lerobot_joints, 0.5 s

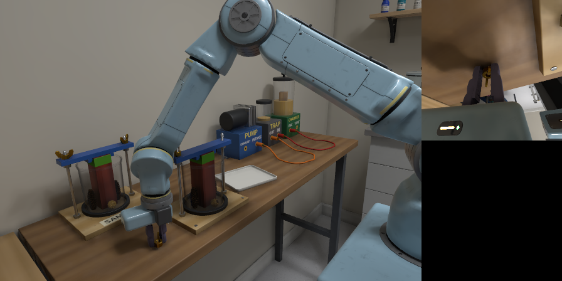R joints -18 52 18 100 -38 37 -120, 523 269 13, 2 0 -100, -27 -96 -1, 17. Torso joints 586. Base. Camera 34 588 406, 67 -69 -28, -72 -69 -4
{"j1.pos": -18.3, "j2.pos": 51.8, "j3.pos": 17.8, "j4.pos": 99.7, "j5.pos": -37.7, "j6.pos": 36.9, "j7.pos": -119.8, "grip.pos": 23, "t1.pos": 585.8, "forward.pos": 0.0, "left.pos": 0.0, "turn_left.pos": 0.0}

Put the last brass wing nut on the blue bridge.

{"j1.pos": -18.3, "j2.pos": 51.7, "j3.pos": 17.7, "j4.pos": 100.1, "j5.pos": -37.7, "j6.pos": 36.7, "j7.pos": -119.7, "grip.pos": 44, "t1.pos": 585.8, "forward.pos": 0.1, "left.pos": 0.0, "turn_left.pos": 0.0}
